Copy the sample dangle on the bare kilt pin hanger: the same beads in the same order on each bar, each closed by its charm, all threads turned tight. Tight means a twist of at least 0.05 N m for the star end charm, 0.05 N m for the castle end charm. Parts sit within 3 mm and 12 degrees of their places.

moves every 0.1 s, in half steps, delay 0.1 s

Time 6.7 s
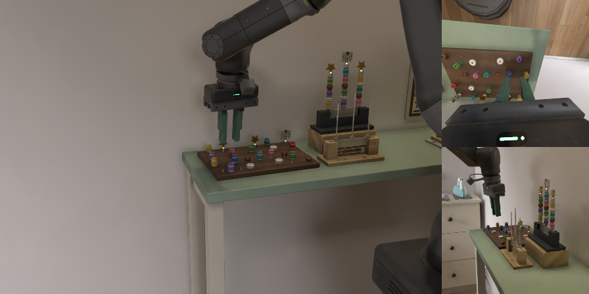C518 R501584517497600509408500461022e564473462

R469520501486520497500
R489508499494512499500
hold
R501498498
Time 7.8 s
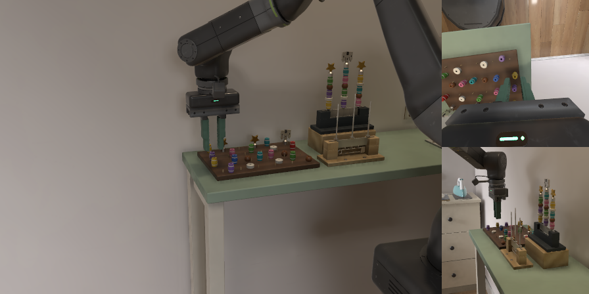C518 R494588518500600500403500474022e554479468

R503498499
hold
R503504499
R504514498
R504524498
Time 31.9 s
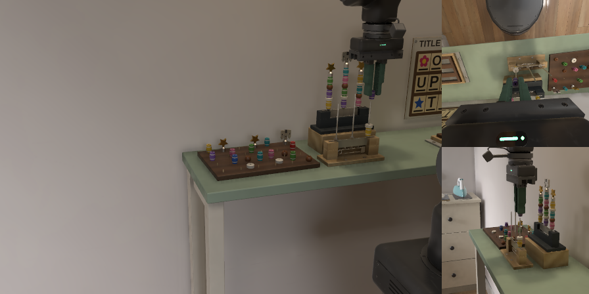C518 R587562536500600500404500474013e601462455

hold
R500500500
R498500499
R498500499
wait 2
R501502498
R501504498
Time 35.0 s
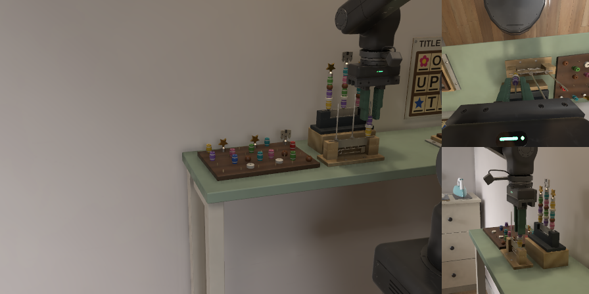C518 R587575536500600500404500474020e598464461

R493408496
R466416487
R435442477
R413482471500500500500
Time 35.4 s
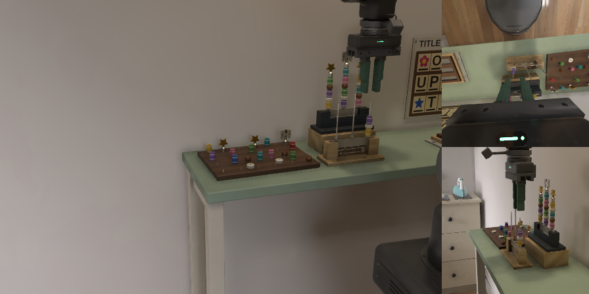C518 R584558535500600500404500474020e601462452

R408520468500500500503
R409548469
R417566471
R431580476
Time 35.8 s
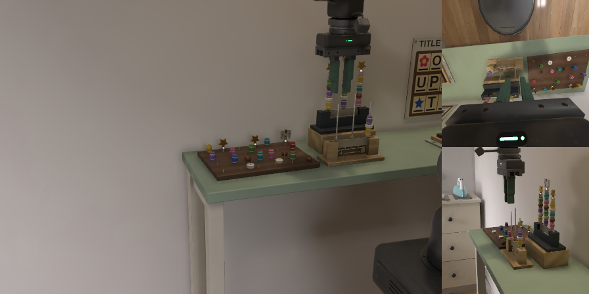C518 R564560528501600500404501473020e598462452

R445590480
R462594485
R475590491
R487568495
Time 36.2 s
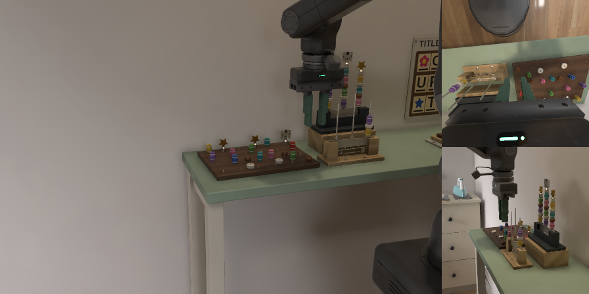C518 R551581524501600500404501473023e585466462

R497542498
R501520498
hold
hold
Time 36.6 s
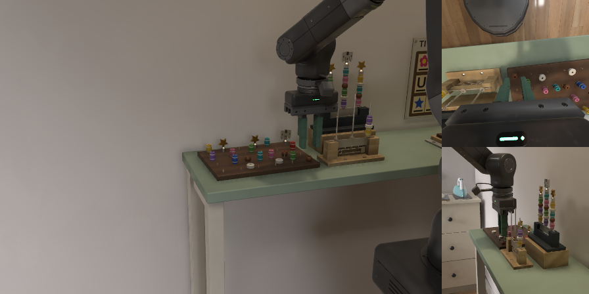C518 R549590524501600500404501473023e582467465

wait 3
R503498499
hold
R503500499
hold
hold
R503510499
R503520499
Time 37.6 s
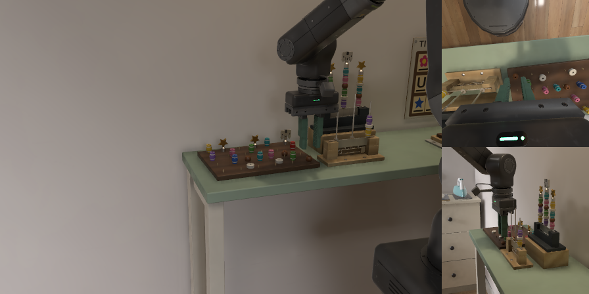C518 R550590524500600500404500473023e582467465

R503530499
R503532499
R500522500
R500510500502500501486
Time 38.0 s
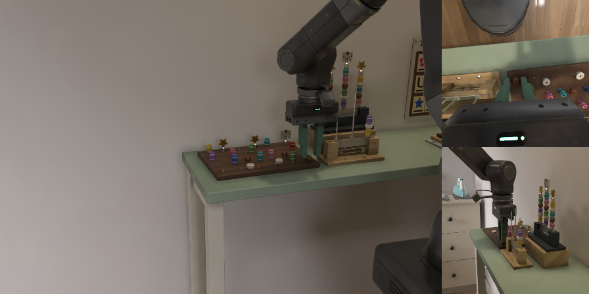C518 R550596524501600500404500473023e579469469

R501504498
hold
hold
R502500501
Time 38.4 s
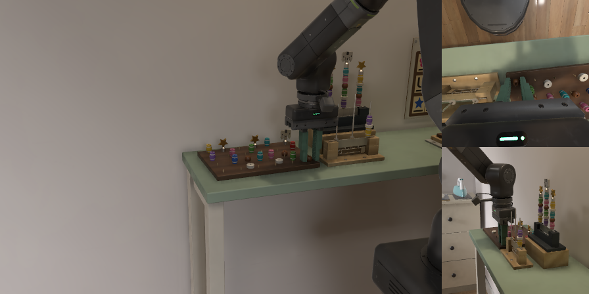C518 R550597524500600501404500473013e579469469

hold
hold
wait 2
R501488498
R503474499
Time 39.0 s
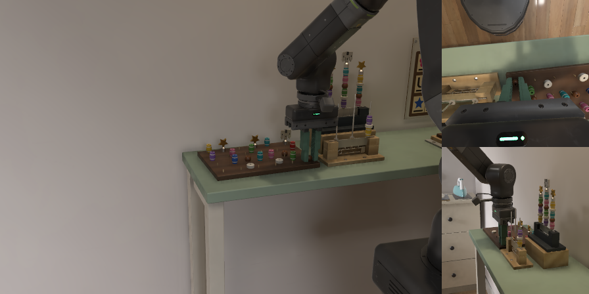C518 R550597524500600500404500473013e578469470

R504448500
R506424501
R514406503
R524402507
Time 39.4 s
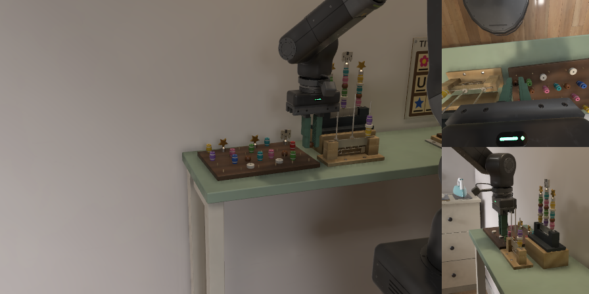C518 R550587524500600501404500474013e584466464

R537404512
R548410516
R563422520
R574436524
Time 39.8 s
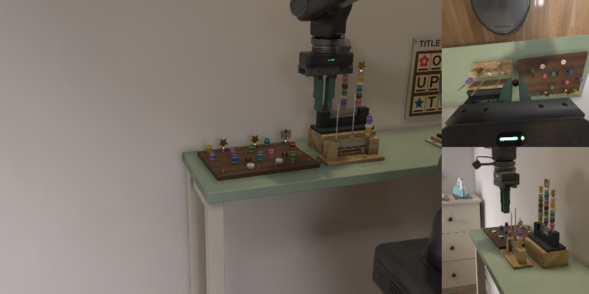C518 R558566527500600501404500474013e595463454

R585458528
R593480530
R587512529
R571534525
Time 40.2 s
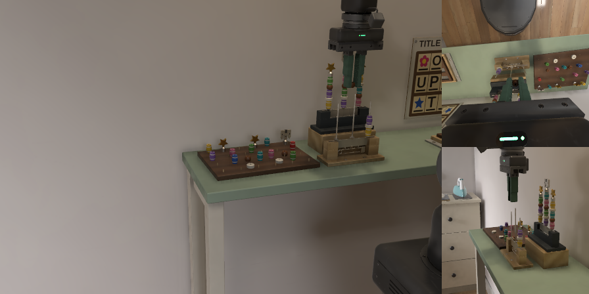C518 R579556533499600501404499474013e602462451

R545540514
R519534506
R504520500
hold
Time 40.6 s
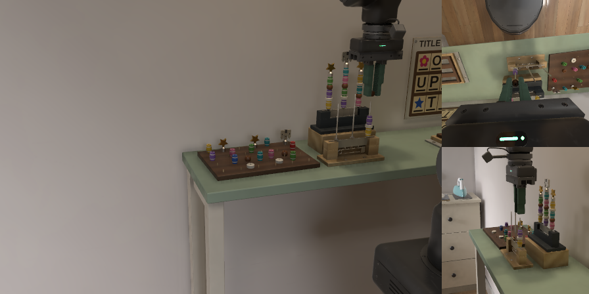C518 R587563536500600500404500474013e601462455

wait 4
R500500500
hold
hold
hold
R499502497
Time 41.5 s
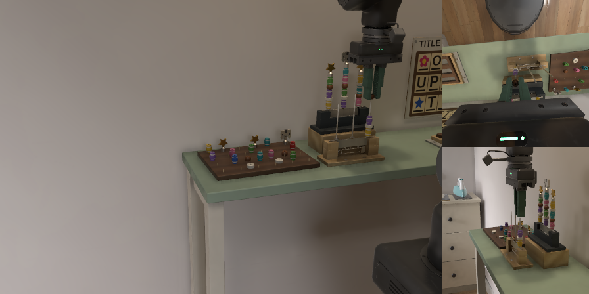C518 R587564536500600501404500473013e601462455

R499504497
R499508497
R501510498
R501508498
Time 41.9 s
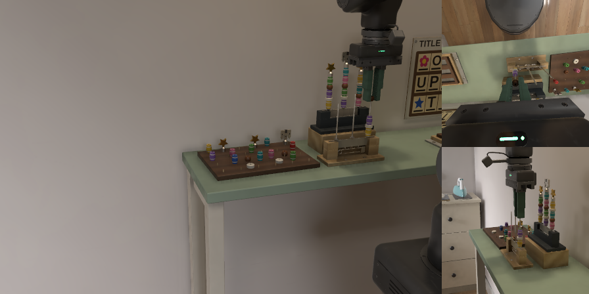C518 R587565536500600501404500473013e601463455

hold
hold
hold
R500522500
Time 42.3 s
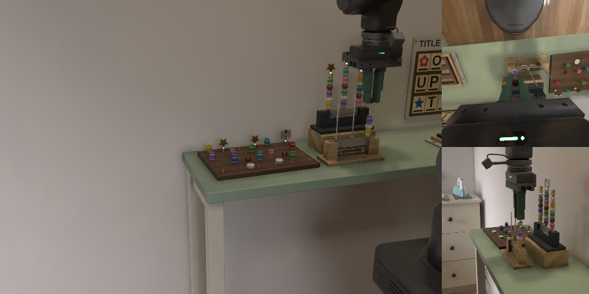C518 R587566536500600501404500473013e600463456

R500542500500500500510
R500538500500500500508
R501522498
R501510498
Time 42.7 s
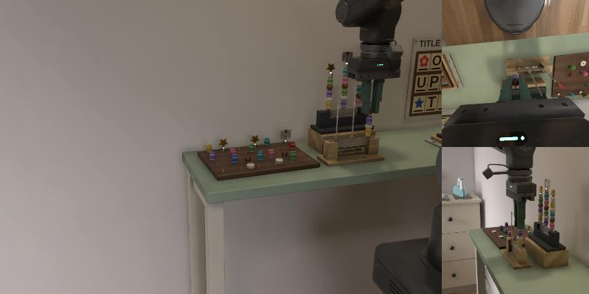C518 R587574536500600500404500473023e599463460

hold
hold
hold
hold
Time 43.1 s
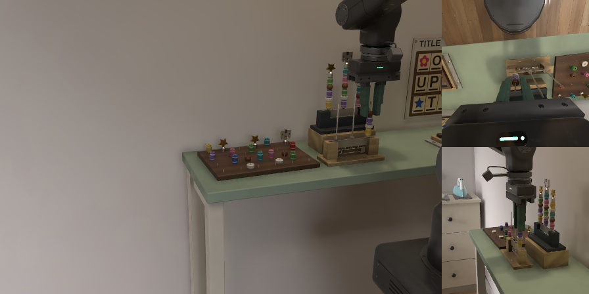C518 R587574536500600500404500473021e599463460

hold
R501482498
R500462500
R498434499
R493416496
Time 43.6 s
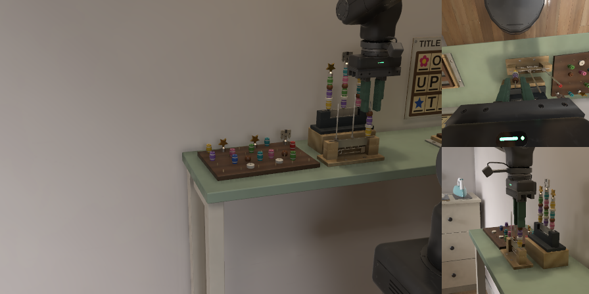C518 R587570536500600501404500473021e600463458

R474418492
R451436488
R428476484
R416514482
